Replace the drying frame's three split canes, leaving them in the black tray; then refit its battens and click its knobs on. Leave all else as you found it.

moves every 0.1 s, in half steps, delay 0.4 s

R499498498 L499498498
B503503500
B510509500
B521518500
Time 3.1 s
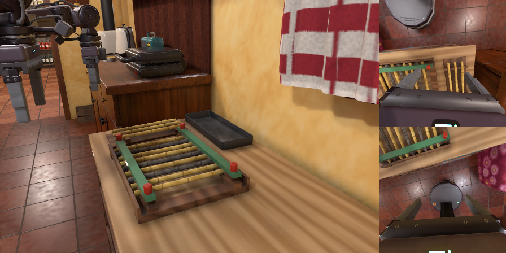C520 R424534382500600500525500403110e370495311 L422544481500600500475500597110e351493425

R501502504 B530527501
B538534501
B543538501
B545540501
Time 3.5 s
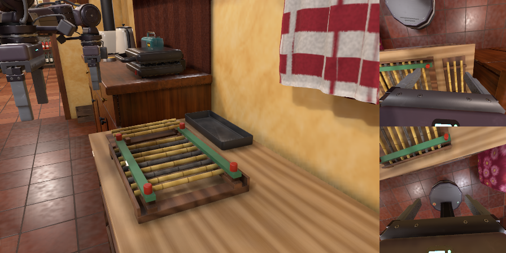C520 R426534384500600500525500403110e372495313 L424543483500600500475500597110e352493427

B544539500
B541537500
B536532501
B530526501
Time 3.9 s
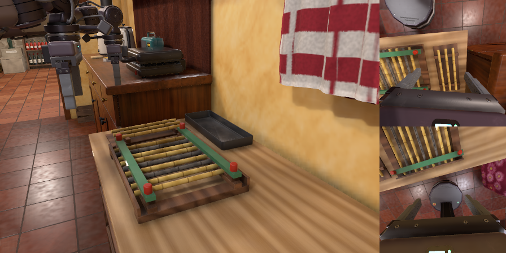C520 R439535405500600500525500403110e384495331 L437544504500600500475500597110e364493445

B521518500
B511510500
hold
hold
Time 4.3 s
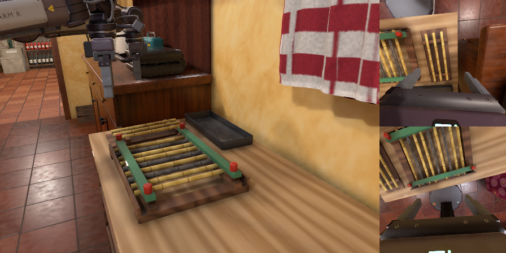C520 R452535425500600500525500403110e397495351 L450544524500600500474500597110e377493465

hold
L500500500
hold
hold
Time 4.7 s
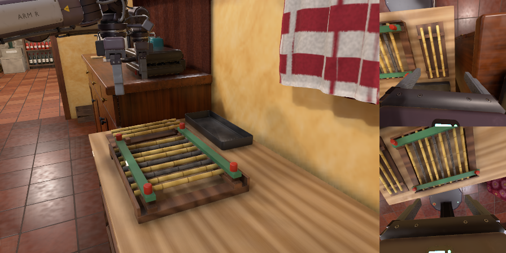C520 R455535430500600500525500403110e401495357 L453544529500600500474500597110e381493472

hold
hold
hold
hold
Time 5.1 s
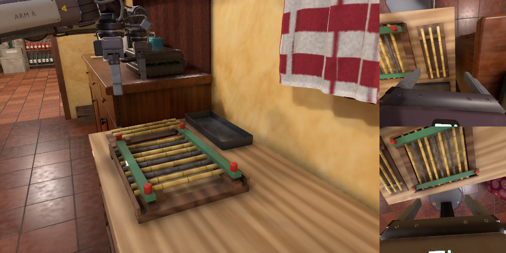C520 R455535429500600500525500403110e402495358 L453544528500600500474500597110e382493472

hold
L506498500502502499500
L514496497504504499500
L521494492506506498500
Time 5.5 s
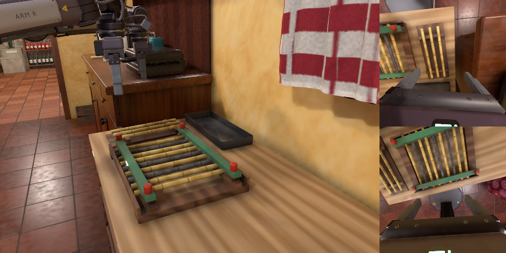C520 R455534429500600500525500403110e402495358 L453543528500600500474500597110e382493472

L531492491507508495500
L540492487511512494500
L547492482512514493500
L554490479514516492500
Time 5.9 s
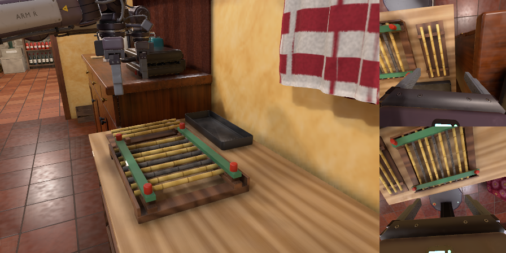C520 R455535430500600500525500403110e402495358 L455543528500600502476499597110e382493472

L563488474515518490500
L567488468517522489500
L568488464519524488500
L568484466520528486500
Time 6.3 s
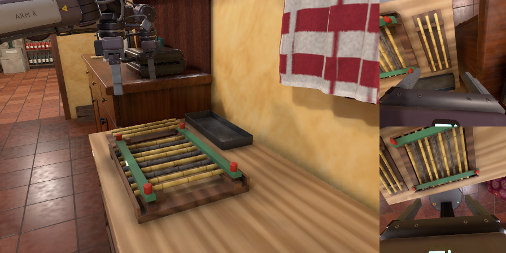C520 R455535429500600500525500403110e402495358 L465542525505599509486491599110e383492474

L568476470526534484500e502488540
L564470476530540482500e493484556
L551470476532546482500e486480565
L537478469530552482500e478474572
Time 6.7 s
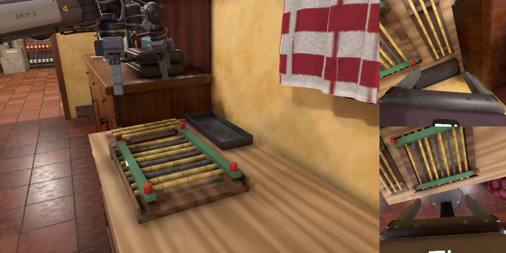C520 R455535430500600500525500403110e402495358 L480540519516596521502478598110e385491478

L520492456525558486500e475468574
L496512439521562494500e475462574
L473532423513562501500e478458571
L454546408504558505500e485456561
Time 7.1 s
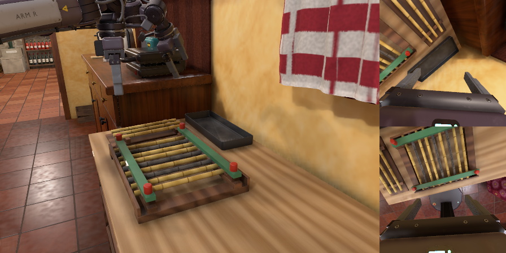C520 R455535430500600500525500403110e402495358 L494534513537586534528455585110e383488489

L441550400497552510500e494458552
L427554397494548513500e501460542
L410558404489544517500e503460537
L396556413487536522500e506462534
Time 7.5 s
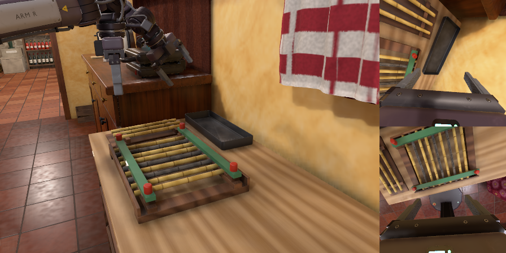C520 R455535430500600500525500403110e402495358 L492539499553581524559444558110e377480506

L400546422485528523500e516466526
L420532425484518521500e530472518
L445518429486510518500e547476510
L463508437487506516500e555476505
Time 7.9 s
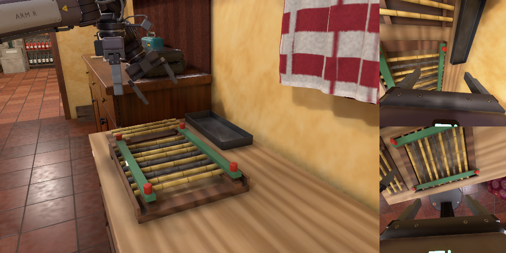C520 R455534429500600500525500403110e402495358 L474552478548588501582455535110e376470516

L468504450489504515500e556472502
L466506466494500517500e554470501
L463508482498500518500e551470500
L463508497502498516500e547468499
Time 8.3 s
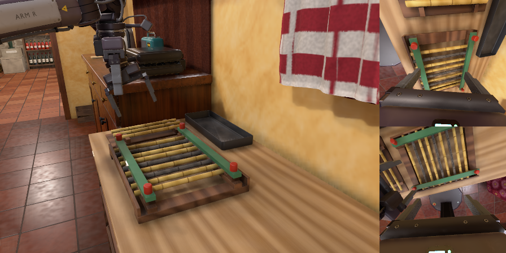C520 R455535430500600500525500403110e402495358 L458558462534593486591471529110e382464521

L463506510504496516500e543464501
L467506519506496515500e540464500
L468506527508494516500e536466499
L469504535508494514500e530466499
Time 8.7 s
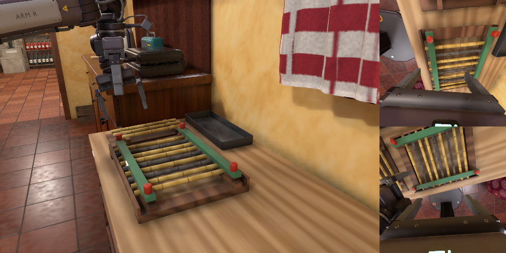C520 R455535430500600500525500403110e402495358 L451560456522596482594484530110e393457521

L472502538509494512500e525468499
L474500540511492511500e525470497
L477498536511492511500e522476496
L483498534510494509500e518478497
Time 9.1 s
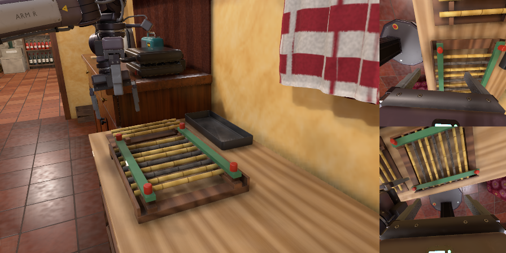C520 R455535430500600500525500403110e402495358 L443562461512598487594493533110e401449521

L484498532509494507500e516478498
R499498498 L487496528508494505500e514482497
L491496521506496504500e508486499
L493496511e506492498
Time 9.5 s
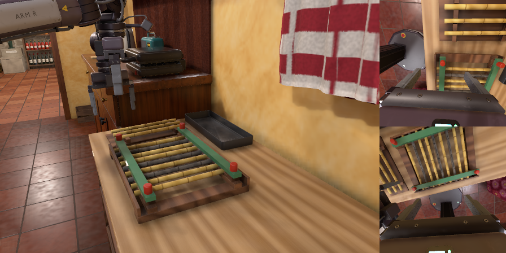C520 R455535430500600500525500403110e402495358 L438562470504600494592499538110e406442522

L497498503
hold
L497498499
hold
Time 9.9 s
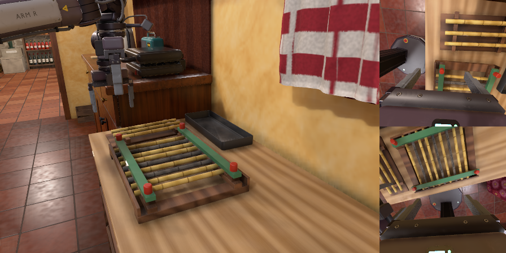C520 R455534430500600500525500403110e402495358 L436562477500600499591500542110e408438521

L499498498
hold
hold
L499498496
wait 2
L499498496
R499500498
R503502501501498497500
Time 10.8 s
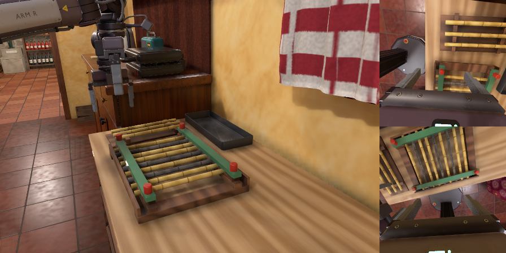C520 R455534430500600500525500403110e402495358 L436561477500600500591500542110e408438522

R508506503503494492500
R515512507505492490500
R519516512506490487500
R523520517509486484500
R527522520510482481500
R528524524511480479500
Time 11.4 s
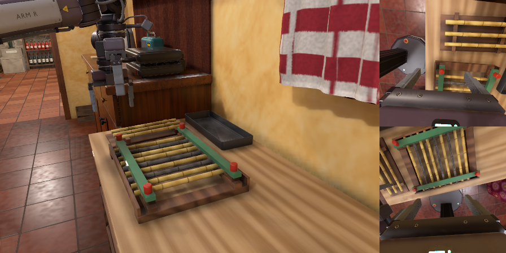C520 R456535430502600501527500404110e402495357 L436561477500600500591500542110e409438522

R527526526515478477500
R526528529517474477500
R524530529517470477500e526496473
R518532530519468478500e529494470
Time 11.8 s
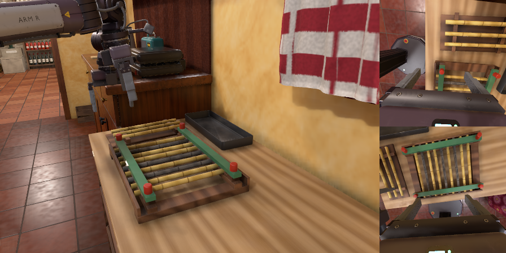C520 R462540434514599507537502407110e405494354 L436561477500600500591500542110e409438522

R511534528520466480500e525494469
R501536525521464481500e525492469
R489528532526460484500e531488469
R462498564532450488500e552482480
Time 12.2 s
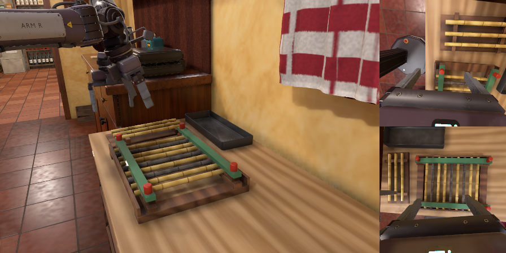C520 R468546441528593523556504417110e410494349 L436561477500600500591500542110e409438522

R429476585535442495500e574474493
R407478570530438506500e583468499
R394494532521438516500e580462497
R389506491513440523500e578454496
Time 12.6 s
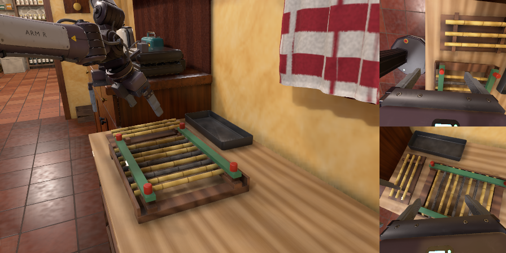C520 R469554448531583546577507437110e416492341 L436561477500600500591500542110e408438522

R393514466502446527500e575452506
R403516481487454518500e568458545 L497498497
R417522501478458504500e560460580
R437528503474460493500e554456593 L498498501500498500500
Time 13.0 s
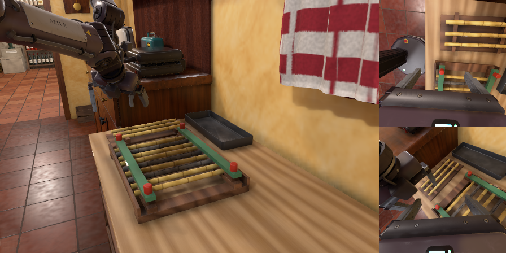C520 R450551463501571571596519480110e432485340 L436562477500600499591500542110e408438522

R463534486471464485500e547452589
R489534470469468480500e538448582
R515532460470474477500e531446576
R536528454471478475500e526446569
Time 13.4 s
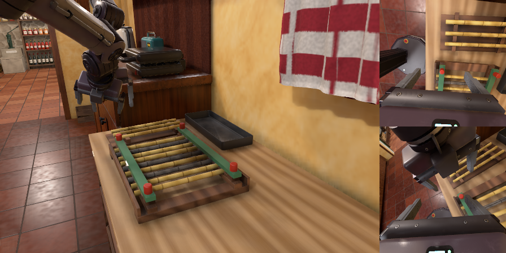C520 R429555459468573560594531513110e447476348 L436561476500600500591500542110e408438522

R551524453473480474500e518448564
R560516456475484473500e513448557
R566508460477488472500e508454550
R566502466480490475500e503462542
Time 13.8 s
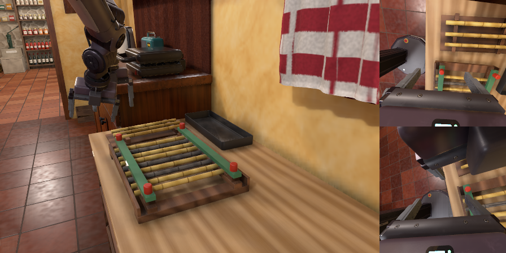C520 R426563454467589533593523530110e455465366 L436561477500600499591500542110e408438522

R561498470483492479500e501468536
R553496476487494482500e499472526
R542494482491498486500e498482522
R527494487495498491500e499486513
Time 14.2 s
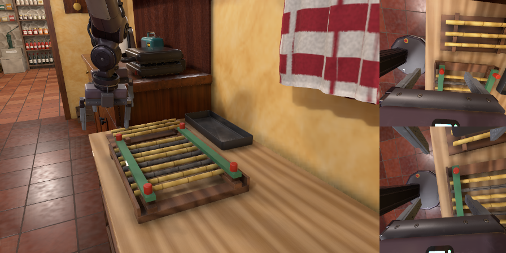C520 R439567445484598512592510538110e459454378 L436561477500600500591500542110e408438522

R511496494498498494500
R500498496
hold
hold
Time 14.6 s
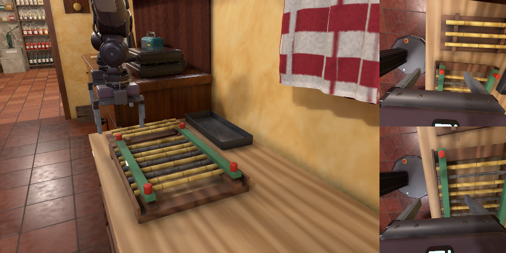C520 R452567440498600501591502542110e459447384 L436561477500600500591500542110e408438522

hold
hold
hold
R497498497
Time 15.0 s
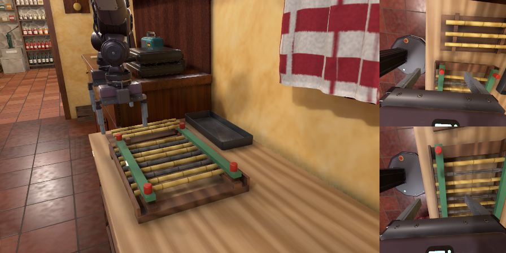C520 R453566439500600500591500542110e459447384 L436561477500600500591500542110e408438522

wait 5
Re503502501 Le502502499
hold
R499496496e506506498 Le499506503
Re505508496 Le497508503
Re506508498 Le498510505
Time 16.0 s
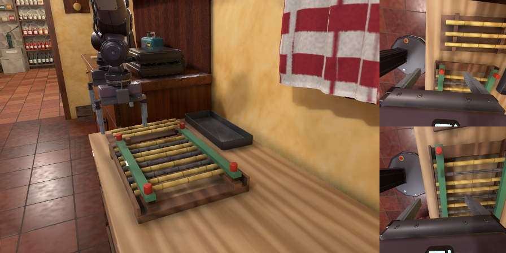C520 R453566439500600500591500542110e459447384 L436561477500600500591500542110e408438522

Re506508498 L499496498e498510505
Re507510497 Le496512506
Re507510497 Le496512506
Re507512495 Le496514506
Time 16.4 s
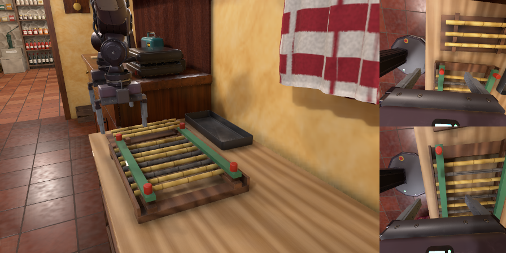C520 R453566439500600500591500542110e461448383 L436561477500600500591500542110e408439523

Re507512495 Le496514506
Re507512495 Le496516506
Re507514495 Le494518507
Re509514495 Le492520507
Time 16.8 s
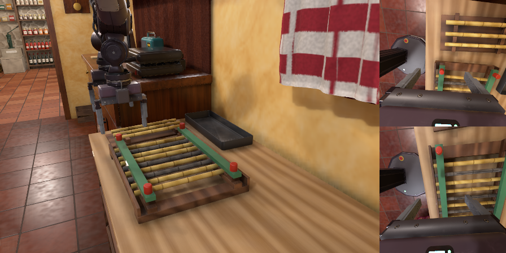C520 R453566439500600500591500542110e462449382 L436561477500600499591500542110e407441524

Re509516495 Le492520507
Re508516493 Le492520507
Re506518493 Le491522505
R497496499e506518493 Le491522505
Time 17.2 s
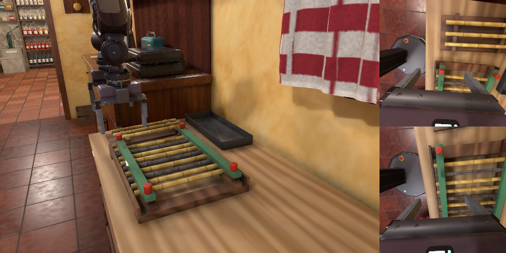C520 R453566439500600500591500542110e464452381 L436561477500600500591500542110e405445526

Re506518493 Le491524505
Re504518494 Le491526505
Re504518494 Le493524503
Re504518494 Le493522503
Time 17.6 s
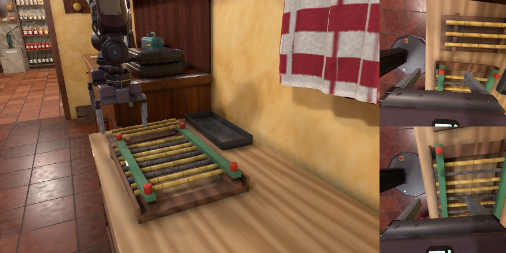C520 R453566439500600500591500542110e466455379 L436561477500600499591500542110e402449528

Re504520494 Le493526503
Re503520492 Le493528503
R499500498e502518495 Le491524504
Re500518496 Le492522501
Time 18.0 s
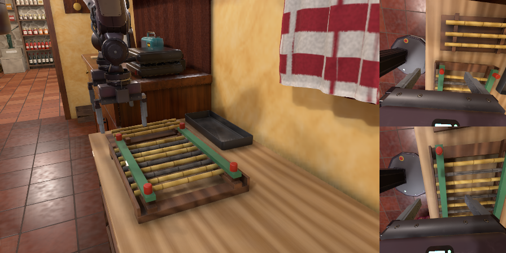C520 R453566439500600500591500542110e468459377 L436561477500600499591500542110e399454529

Re502520495 Le494524500
Re502518493 Le494526500
Re500518494 Le494526500
Re500520494 Le494528500
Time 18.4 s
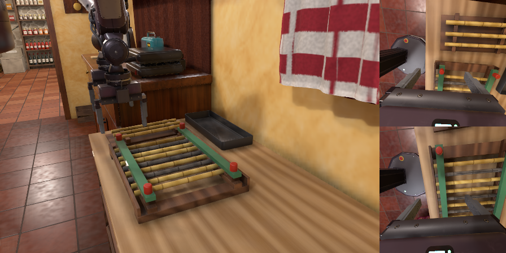C520 R453566439500600500591500542110e468463375 L436561477500600499591500542110e397460530

Re500520496 Le494526500
Re499516496 Le496522500
Re499516496 Le496522500
Re499518496 Le496522500
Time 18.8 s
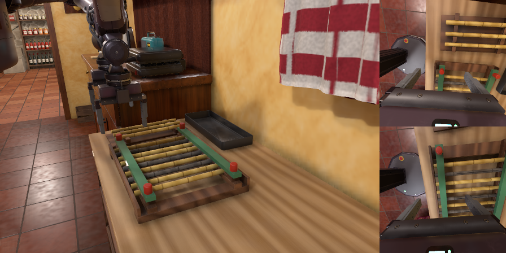C520 R453566439500600500591500542110e469467373 L436561477500600500591500542110e394465531

Re499516496 Le496522500
Re499516496 Le495520498
Re496518495 Le497524499
Re497520497 L499500498e497524499
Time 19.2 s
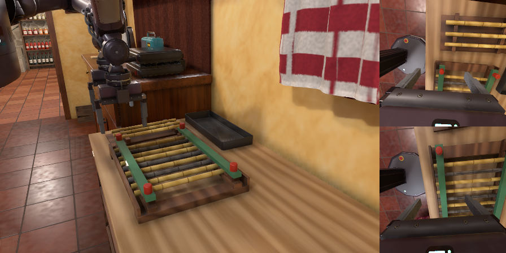C520 R453566439500600500591500542110e469471372 L436561477500600499591500542110e392470531

Re497518497 Le497522499
R499500498e497516497 Le497520499
Re497514497 Le499516498
Re497510499 Le499512498
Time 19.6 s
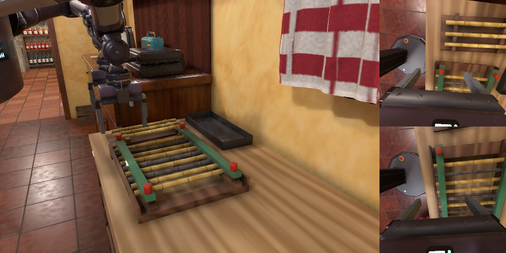C520 R453566439500600500591500542110e468474371 L436561477500600499591500542110e391475531

Re497508499 Le501510497
hold
Re500508500 Le501504497
R499502498
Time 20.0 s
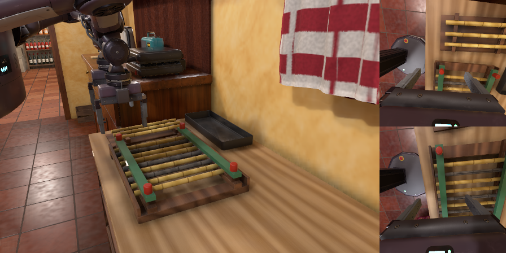C520 R453566439500600500591500542110e468478370 L436561477500600499591500542110e389480531

hold
hold
hold
R497522497500500500460e498500505 L504504481502500499460e520490490
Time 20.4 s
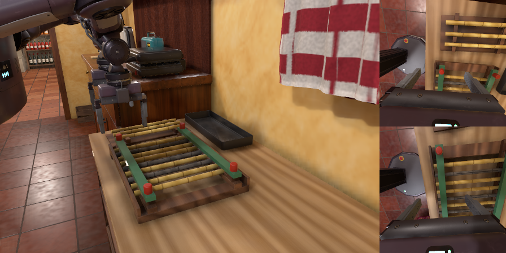C520 R453566439500600500591500542110e467479369 L436561477500600499591500542110e389481531

R497544497500500500460e495498510 L512512463502500499460e541474478
R499552496502502499460e493494515 L516534458502502499460e553472471
R501552497e496500517 L515554460e557488470
R499538498500500500460 L507554474500500500460e542506482
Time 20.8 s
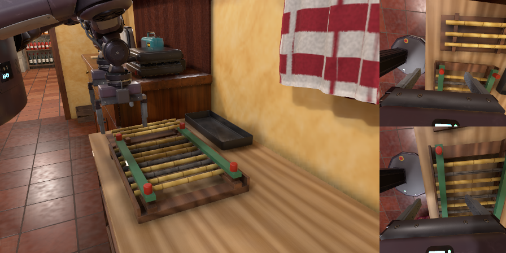C520 R453567439500600500591500542110e467479369 L436561476500600499591500542110e389481531

R497520499500500500460 L502540489500498500460
R497508499500500500460 L500524496499500498466
R497502497500500500460 L499514498
R499500496502500499460
